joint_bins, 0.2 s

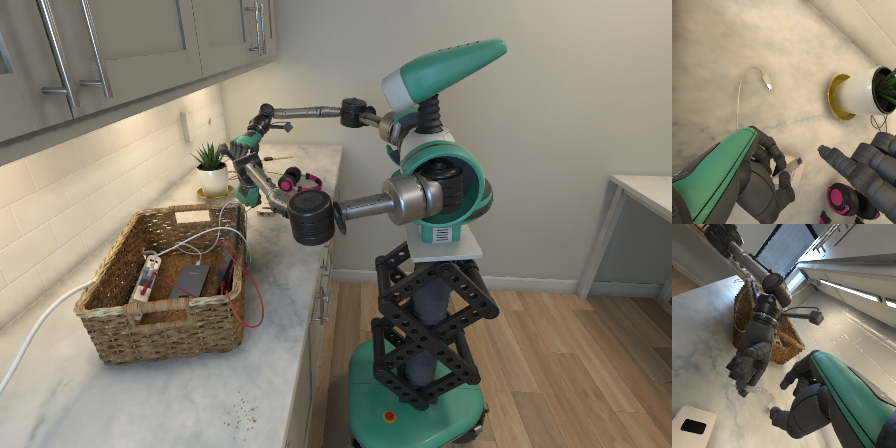R joints 106 52 -96 80 140 -52 -63, 594 -146 1072, 19 30 -93, 24 91 34, 15, tips 15 26 124, 15 68 125, 7 44 74, -10 40 66, -21 39 60. L joints 86 21 -79 79 93 -58 109, 552 -124 1010, -23 -90 -36, -58 -17 80, 0, tips 18 -37 106, 20 -51 108, 6 -45 63, -10 -42 56, -22 -42 51. Torso joints 257. Base. Camera 236 1007 1494, 4 -88 -47, -100 -5 1

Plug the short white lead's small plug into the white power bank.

126 131 128 130 128 126 126 53 128 124 128 128 132 128 128 128 128 128 128 128 128 128 128 135 126 123 128 121 119 123 1 128 128 128 128 128 128 128 128 128 128 128 128 128 128 128 128 128 128 128
